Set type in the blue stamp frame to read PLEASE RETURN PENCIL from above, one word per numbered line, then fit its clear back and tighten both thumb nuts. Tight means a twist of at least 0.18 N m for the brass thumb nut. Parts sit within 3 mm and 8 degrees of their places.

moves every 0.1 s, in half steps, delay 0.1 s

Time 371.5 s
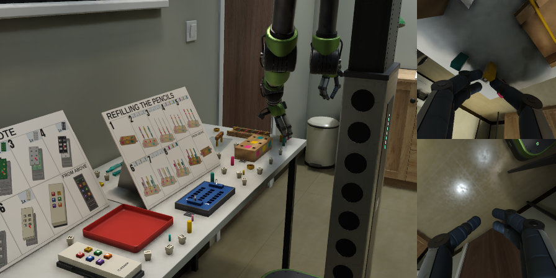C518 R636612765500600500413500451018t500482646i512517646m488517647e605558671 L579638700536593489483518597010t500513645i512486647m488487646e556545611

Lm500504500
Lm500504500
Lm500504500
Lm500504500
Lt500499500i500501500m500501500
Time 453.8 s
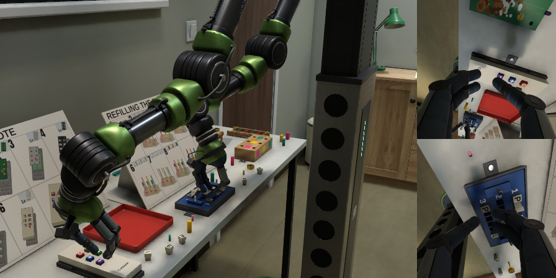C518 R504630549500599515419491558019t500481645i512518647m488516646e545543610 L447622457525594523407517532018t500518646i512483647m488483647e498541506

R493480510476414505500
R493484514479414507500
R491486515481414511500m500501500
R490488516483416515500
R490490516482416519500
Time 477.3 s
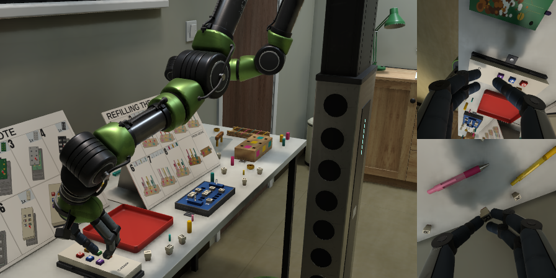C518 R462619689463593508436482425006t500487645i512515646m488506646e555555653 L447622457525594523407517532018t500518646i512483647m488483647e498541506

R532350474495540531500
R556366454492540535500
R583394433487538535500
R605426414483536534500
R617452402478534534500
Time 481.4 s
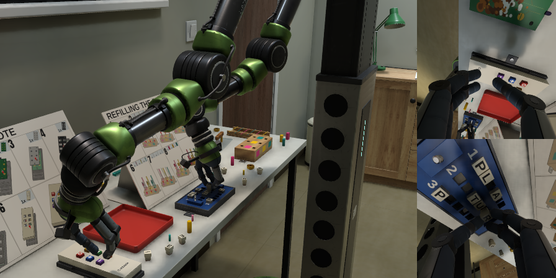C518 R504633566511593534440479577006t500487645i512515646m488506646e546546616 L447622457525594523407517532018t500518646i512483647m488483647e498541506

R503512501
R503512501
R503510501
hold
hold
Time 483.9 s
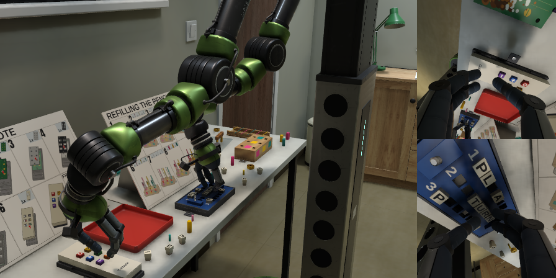C518 R504634566512593534440480577017t500482645i512517647m488515646e545545615 L449623460523594524404517523018t500518646i512483647m488483647e501544510

R552442551492564506500m500501500 L558502572497436503500
R577460572492580506500 L557502575499434503500
R593480587494588501500 L556508573501432502500
R600494592495592498500m500501500 L553516568503432501500
R596512588497592495500 L548526561504434500500
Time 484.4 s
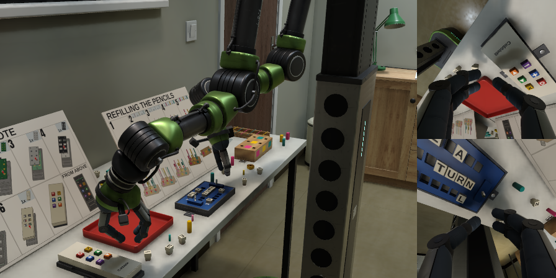C518 R516625578523595521483483597017t500482645i512517647m488516646e565556634 L460624475508595530404515478018t500518646i512483647m488483647e518556532

R589530582499590494500 L542534553504438500500
R565544560501574493500 L528538538504452500500
R538550535502550495500 L517536523504468498500
R515538513501526497500 L509528509502484499500
R504522505
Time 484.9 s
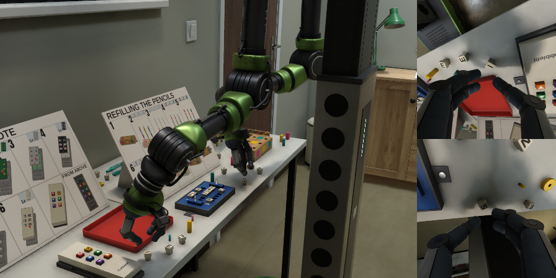C518 R531632590534594505534483592018t500482645i512517647m488517646e587558652 L466631484497594534418517445018t500518646i512483647m488483647e527558546

hold
hold
R503500501500500500500
hold
R503504501500502500500
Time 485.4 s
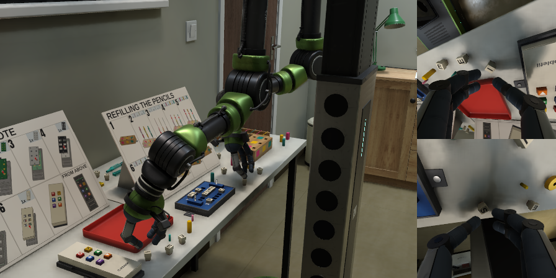C518 R531634590534594504536483591018t500482645i512517647m488517646e587558652 L467633484496594534419517444018t500518646i512483647m488483647e527558546

R503510501500508500500 L500498500
R503520501500510500500
R503526501
R503526501
R503518501498502501500
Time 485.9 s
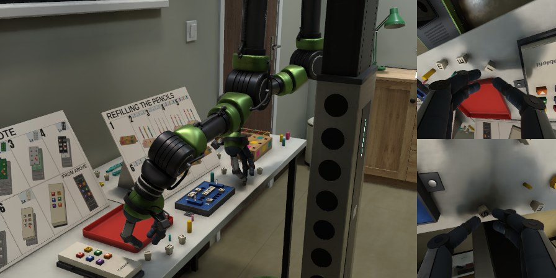C518 R531637590534594503540482590018t500482645i512517647m488517646e587558652 L466633483496594534419517444018t500518646i512483647m488483647e527558546

hold
R501502502
R501500502500500500500
hold
Rt500502500i500497500m500498500
Rt500504500i500495500m500496500
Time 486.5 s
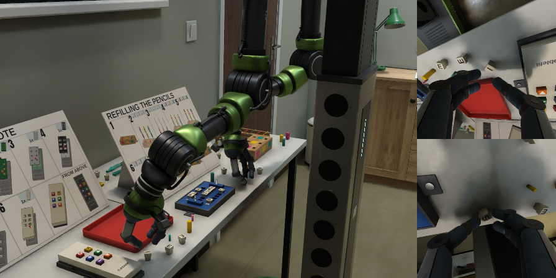C518 R531639590534594502541483590018t500482645i512517647m488517646e587558652 L466632483496594534419517444018t500518646i512483647m488483647e527558546

Rt500504500i500495500
Rt500504500i500494500m500496500
Rt500499500i500499499m500496500
Rt500499500m500496500
Ri500500499m500496500
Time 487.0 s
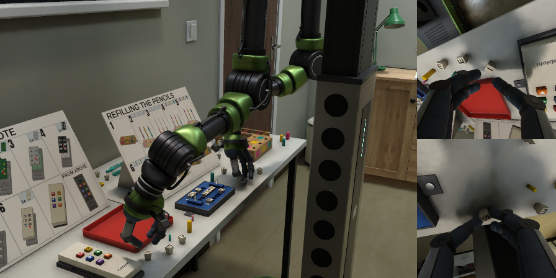C518 R531639590534594502541483590011t500484646i512513647m488512646e587558652 L466632483496594534419517444018t500518646i512483647m488483647e527558546

Rm500496500
Rm500496500
Rm500495500
Rt500503499i500498499m500500499
Rt500505498i500496499m500499499
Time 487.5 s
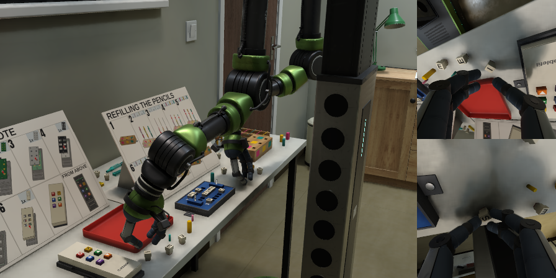C518 R531639590534594502541483590009t500484646i512514647m488506647e587558652 L466632483496594534419517444018t500518646i512483647m488483647e527558546

hold
Rm500499500
hold
hold
R503498501i500495498
R503490501
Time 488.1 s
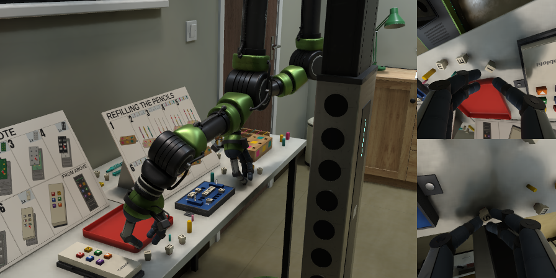C518 R531639590534594502541483590006t500486645i512514647m488505646e587558652 L466632483496594534419517444018t500518646i512483647m488483647e527558546

R500476500500498500500
R493450494499482503500
R483424488499458507500
R461424474498438510500
R437444459501428511500
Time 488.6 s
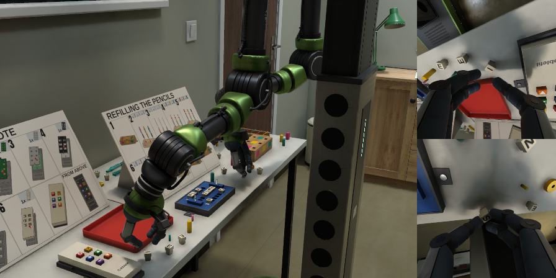C518 R529630589532595506529484594006t500486645i512513647m488505646e586558652 L466632484496594534419517444018t500518646i512483647m488483647e527558546

R418470446502424508500
R406488440504422505500
R403494437505422502500
R404498436507422501500
R409504441508426498500
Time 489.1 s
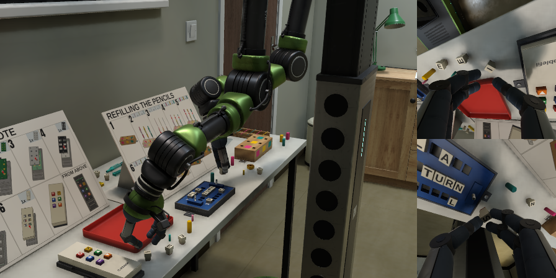C518 R511625578519595523476482596006t500486645i512513647m488505646e567557637 L466633483496594534419517444018t500518646i512483647m488483647e527558546

R418514446510430498500
R440522462507446497500
R467526476505466497500
R488526492502484499500
R499522498
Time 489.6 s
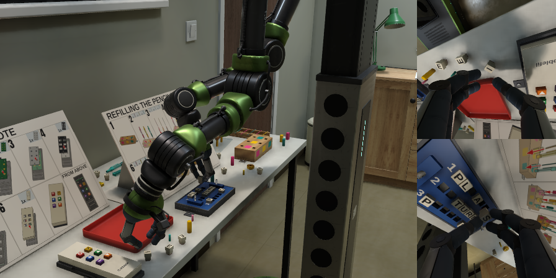C518 R497629570510593534440478577006t500486645i512513647m488505646e545546618 L466633483496594534419517444018t500518646i512483647m488483647e527558546

R503516503
hold
hold
hold
hold
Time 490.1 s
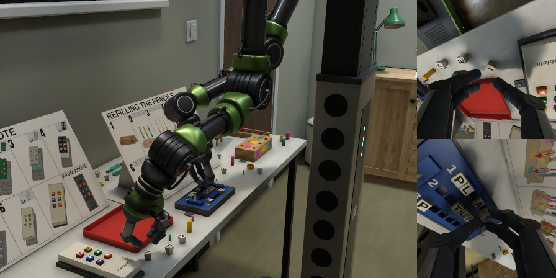C518 R497632570509594534439478576006t500486645i512513647m488505646e543544616 L466632484496594534419517444018t500518646i512483647m488483647e528558546

R500500500t500502500i500495498 L502502499
R501504502502502499500 L502506499
R501506502501504497500 L502510499
R503508501 L503512497
R503510501 L503514497
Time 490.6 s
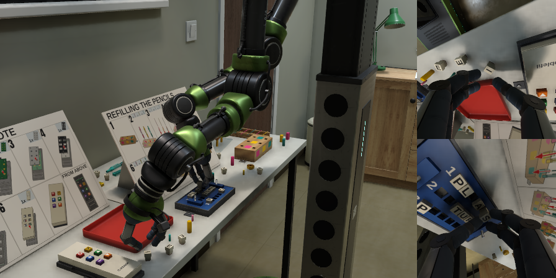C518 R497633570510593534440478577007t500485645i512513646m488505646e542544615 L466634483496594534419517444018t500518646i512483647m488483647e527558546

R503510501 L502514499
R503508501 L503512501
R503508501 L503512501
R503508501 L503512501
R503508501 L503512501
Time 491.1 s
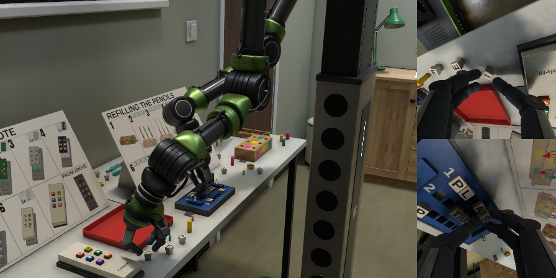C518 R497635570511593534441478578007t500485645i512513646m488505646e541542615 L466637483496594534419517444018t500518646i512483647m488483647e527558545

R503506501 L501510502
hold
R503496501 L503494501
L503492501
hold
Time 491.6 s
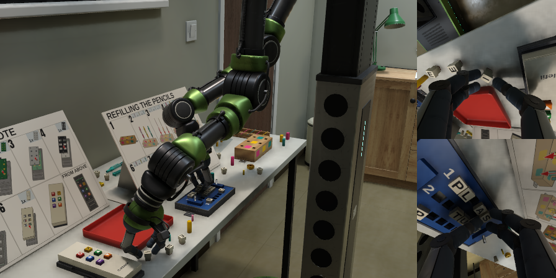C518 R497635570511593534441479578006t500486645i512513646m488505646e540542614 L466638483496594534419517444018t500518646i512483647m488483647e526558544

hold
hold
hold
R503500501
R503502501502502499500
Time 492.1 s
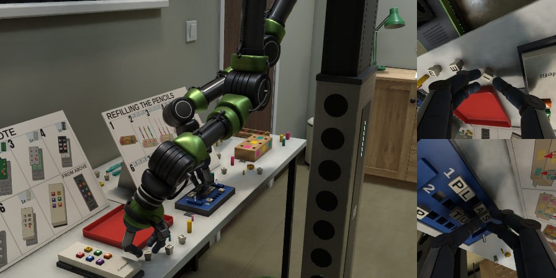C518 R497635570511593534441479577006t500486645i512513646m488505646e540542614 L466638483496594534419517444018t500518646i512483647m488483647e527558545

R503504501
hold
hold
hold
hold
hold
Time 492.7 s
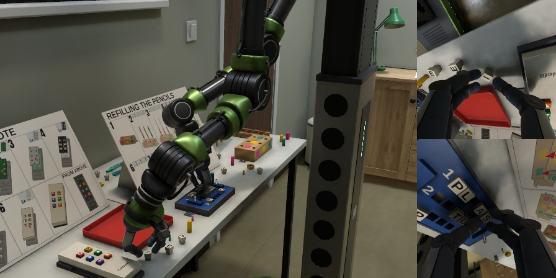C518 R497636570512593535441478578006t500487645i512513646m488505646e539541613 L466638483496594534419517444018t500518646i512483647m488483647e526558545

hold
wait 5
Rt500501500i500496499 Lt500495500i500505500m500505500
Rt500501500i500499500
Rt500498500i500501500m500502500 Lt500495500i500505500m500505500
Rt500497500i500503500m500503500 Li500502500m500505500
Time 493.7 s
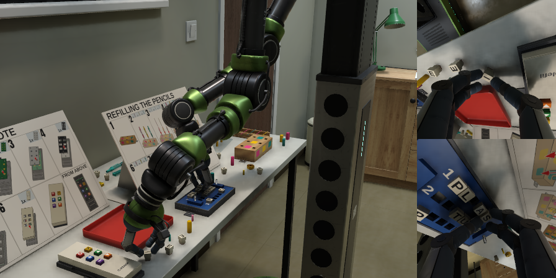C518 R497636570512593535441478578006t500487645i512514647m488505646e539541613 L466638483496594534419517444011t500515646i512486647m488487647e527558545

Rt500495500i500504499m500505500 Lt500500499i500500499m500505500
Lm500505500
Rt500495501 Lm500506500
R503500501t500495501i500499500 Lt500498499i500502499m500501499
Rt500494501 Lt500495499i500504499m500502498
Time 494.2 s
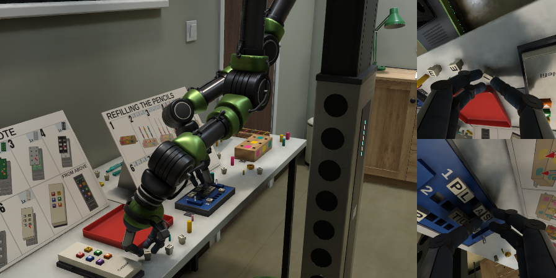C518 R497636570512593535441478578012t500485644i512518646m488510646e539541614 L466638483496594534419517444008t500515645i512485646m488494647e526558545

Rt500493501
R504496500t500493502 Li500504499
R504488500t500493502 Li500505499
R506478504500498500500t500493502 Lt500498499
R508466512498494501500t500493502
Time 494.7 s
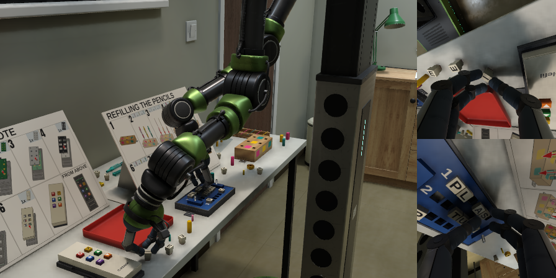C518 R496635570512593535441478578014t500483644i512517646m488510646e540542614 L466638483496594534419517444005t500512645i512485647m488495645e526558545

R513452527497490499500t500495502m500501500 L503492501
R514442544497484499500t500503500m500505500 L503482501
R520440561497480499500m500506501 L504464505497514503500
R525450579496480500500 L507442510492540510500
R529462592497480503500 L512432521486564517500
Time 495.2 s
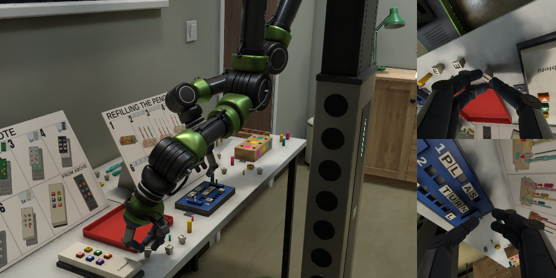C518 R499625577509594534434480572018t500480646i512517646m488515646e548548622 L466635483497594533416516447005t500513645i512486647m488495645e527558545

R534470601496482506500t500501500 L522440538482580519500
R534474603498482510500m500501500 L531458556482586519500
R535476605496482511500 L537476566483588517500
R535476605496484515500 L540488572483588515500
R534478603497484517500 L541496574483588515500
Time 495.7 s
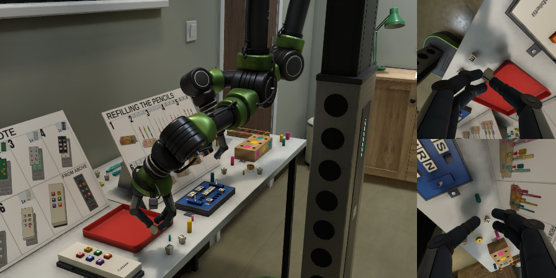C518 R505619598499595531426479564018t500482646i512517646m488517647e564556637 L472625492501598522400501500005t500513645i512486647m488495645e531558553

R533478604498484519500 L539498575484588512500
R531480605498484519500 L539498575485590509500
R528482604500484520500 L539498575485590505500
R525486605502484519500 L541498574485590500500
R520488605506482517500 L539498575487590495500
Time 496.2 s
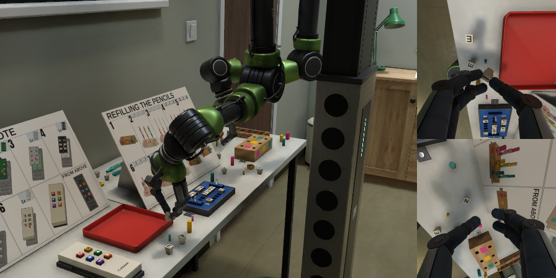C518 R511615619483595527423470556018t500482646i512517646m488517647e583558649 L480625507503600508420498560005t500513645i512486647m488495645e538557563

R512492607509482514500 L539498575490588487500
R505496606511482510500 L536500574493586479500
R498500605512482508500 L535500570494578472500
R491504605516480506500 L531500563492568468500
R487506605515480504500 L527500554492554468500
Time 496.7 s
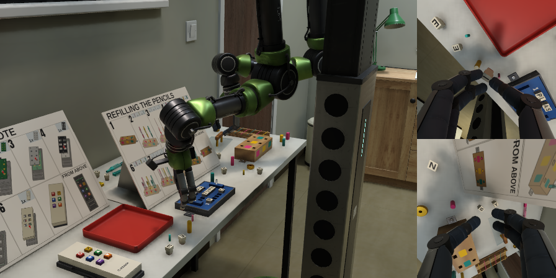C518 R512614641471591529419461544018t500482646i512517646m488517647e597557652 L488625522516599494470510595005t500513645i512486647m488495645e546556566

R484508604516480501500 L521500545491544471500
R480510604516480497500 L518500538490534474500t500498500i500506498
R478510605515480493500 L514500535487528477500
R478510605514480491500 L513502534485524478500
R478510605513482490500 L514502535484522481500
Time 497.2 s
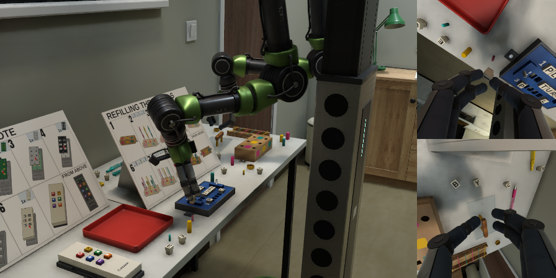C518 R508615663467589533413458527018t500482646i512517646m488517647e598557648 L492625531531593479502521598006t500513645i512486647m488495645e551555561

R478510605512482488500 L514502535483522482500
R476510606510482484500 L513500534482522484500
R476508606508484483500 L515500533483522486500
R476508606505484482500 L515502533483522486500
R476508606505486482500 L515502533483522488500
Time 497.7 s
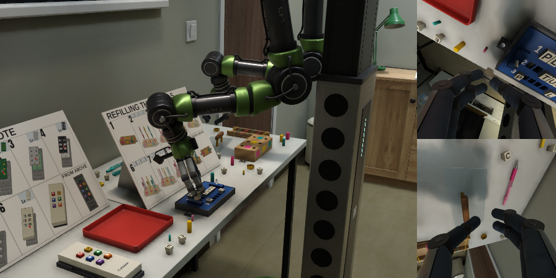C518 R504618685472590534407466513018t500482646i512517646m488517647e588558646 L495625538538585462520532592006t500513645i512486647m488495645e554555554

R476508606503484483500 L513502534484524490500
R478508605501484484500 L511502534488528492500
R479508607500484487500 L511502537494534496500
R479508607500484487500 L509502538499542498500
R479508607501484488500 L518500538504550500500
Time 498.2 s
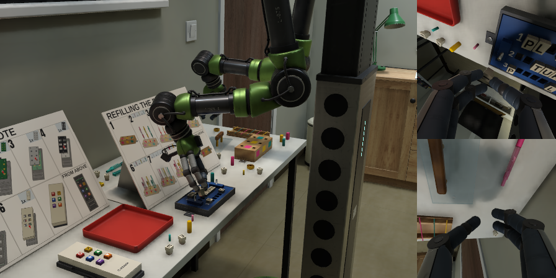C518 R500620707478592532403477502018t500482646i512517646m488517647e574558651 L497625544533578447540539583006t500513645i512486647m488495645e554555547

R478508605502484490500 L535498532511560499500
R480508604501482493500 L549496530515570500500
R482508603501482493500 L549494530522578501500
R482508603502482495500 L544494533527584501500
R480510604503480497500 L536496534530586499500
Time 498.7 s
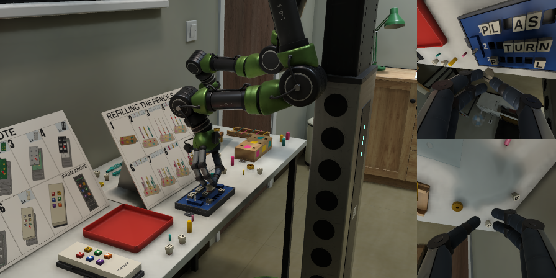C518 R495622729481594529402483489018t500482646i512517646m488517647e561555661 L504625552506583444574533558006t500513645i512486647m488495645e561552536

R480514600502480499500 L530500537530586497500
R481520592500480500500 L527508538529586495500
R486526579501480502500 L525516535524580495500
R489530562501482502500 L523526527519568493500
R494530545501484502500 L518530516511550495500
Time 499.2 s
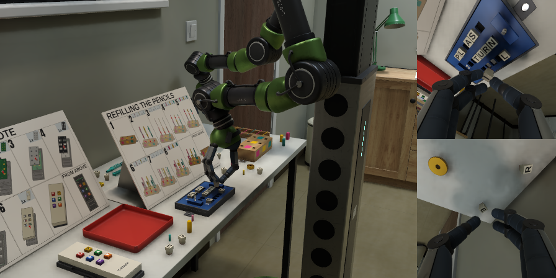C518 R491626748477594526404484475018t500482646i512517646m488517647e551550674 L509626560480592467597524510006t500513645i512486647m488495645e563547520

R497526528498488501500 L512528508507530497500
R500520515498492501500 L505520502
hold
hold
R502500499 L500500500
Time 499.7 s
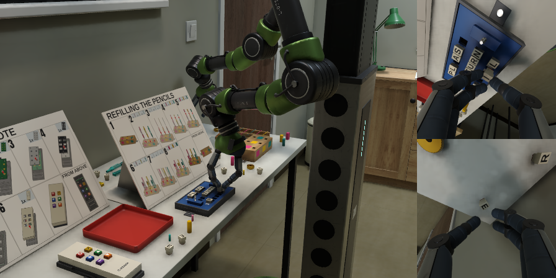C518 R491631753475594523407483469018t500482646i512517646m488517647e547547679 L510631561477594474597522493006t500513645i512486647m488495645e560547516

hold
hold
hold
L502500499
hold
R499498498
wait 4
R501502497500498500500 L500502500500498500500
R501508497 L500504500498498501500
R498512496 L500506500499496503500
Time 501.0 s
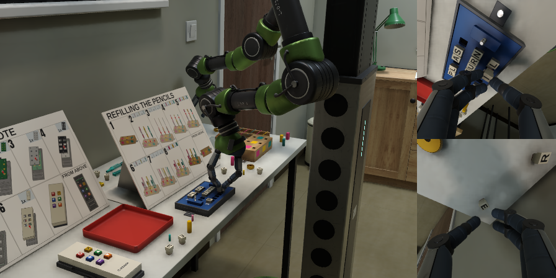C518 R490631753475594524407483469018t500482646i512517646m488517647e547546679 L510631562477594474597522494006t500513645i512486647m488495645e560547516

R499512498 L502506499
R499512498501498502500 L501508497
R499512498 L501508497
R499512498 L501508497500498500500
R501514497500500500500 L502506499
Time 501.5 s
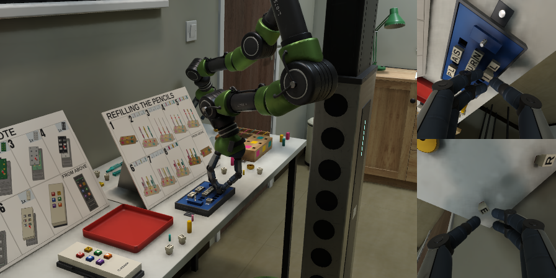C518 R490634753474594523407483467018t500482646i512517646m488517647e546546680 L510633562477593473597523495006t500513645i512486647m488495645e560547516

R500512500 L502506499
R502514499 L500506500
R502514499 L500508500
R502512499
R502506499 L502504499
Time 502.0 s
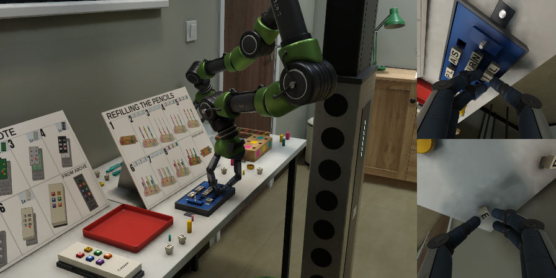C518 R490638753474594523407483467018t500482646i512517646m488517647e545545681 L510634562477593473597523496006t500513645i512486647m488495645e559547517

Lt500497499i500502500
Lm500500501
hold
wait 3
L501502497
L500502496
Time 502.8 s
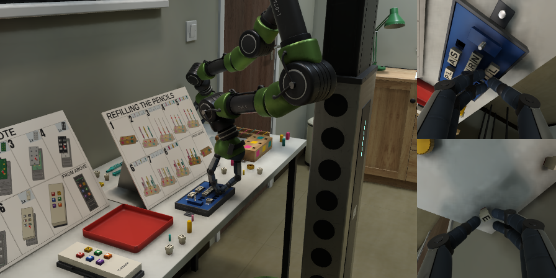C518 R490639753474594523407483467018t500482646i512517646m488517647e544544682 L510635562477593473597523496001t500510645i512490646m488495646e559547517

hold
Lt500499500i500501500m500501500
Lt500499500
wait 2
L501492497
L501484497i500501499
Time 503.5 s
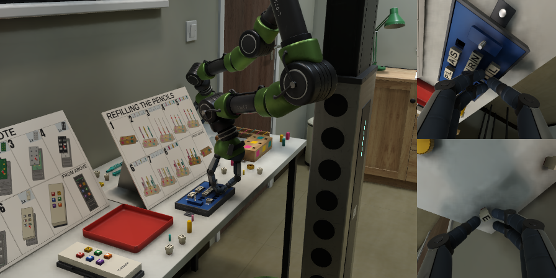C518 R490638753474594523407483467018t500482646i512517646m488517647e544544682 L510635561477593473597523496000t500510644i512490646m488496646e560547517

L501484497t500499500i500502499
L502490499t500499500m500501500
Lt500499501i500501501m500500501
Lt500497501i500503501
hold
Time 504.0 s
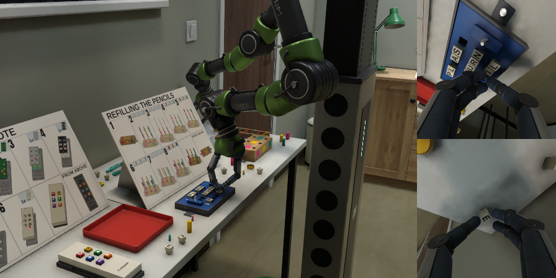C518 R490638753474594523407483467018t500482646i512517646m488517647e544544682 L510633561477593473597523496000t500508645i512491646m488496646e560547517

Rt500502500m500498500 Lt500501500i500499500m500495500
Rt500505500i500496501m500495500 Lt500511500i500490500m500488500
Rt500505500
Rt500505500i500496500m500495500
Rt500501500i500499500m500495500
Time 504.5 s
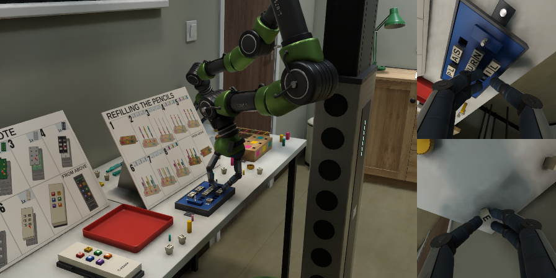C518 R490638753474594523407483467011t500486646i512515647m488513647e544544682 L510633561477593473597523496013t500516645i512485647m488486647e560547517

Rm500495500
Rm500495500
Rm500495500
Rt500504498i500496498m500499499
Rt500506498i500495498m500499499
